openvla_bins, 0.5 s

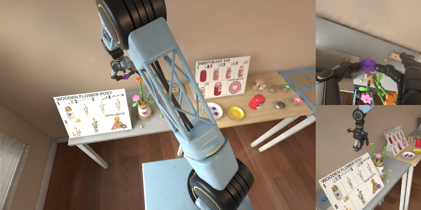R -209 -187 997, 4 40 92, 90 -41 14, 34, tips 0 -31 158, 30 95 176, 0 27 160, -30 95 176. Base. Camera 980, 0 -58 -82

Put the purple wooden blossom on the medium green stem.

191 141 59 143 117 154 33 128 128 128 128 128 128 128 128 128 128 128 128 128 128 128
